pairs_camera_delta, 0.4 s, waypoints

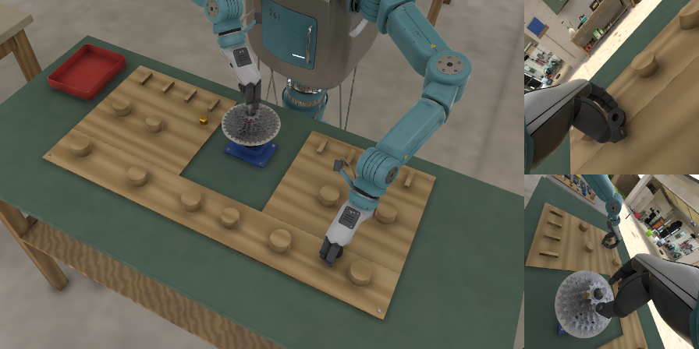R -32 -180 1142, -1 63 78, 40 72 -57, 28, tips 15 17 125, 15 76 126, 6 44 74. L 165 168 1071, -2 62 79, 54 -66 53, 42, tips 15 -18 124, 24 -75 126, 6 -75 125. Base. Camera 960, 2 -62 -79

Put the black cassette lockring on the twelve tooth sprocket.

R: position x=-66 y=-41 z=+22 rotation rx=+0.4 ry=+4.2 rz=+5.3 grip=-7 thumb thumb_x=+0 thumb_y=+6 thumb_z=+0 index index_x=+1 index_y=-6 index_z=+0 middle middle_x=+0 middle_y=+0 middle_z=+0 | L: position x=+0 y=+0 z=+0 grip=-8 thumb thumb_x=+0 thumb_y=-4 thumb_z=+0 index index_x=+0 index_y=+4 index_z=+0 middle middle_x=+0 middle_y=+4 middle_z=+0 | base forward=+0 left=+0 turn_left=+0.0
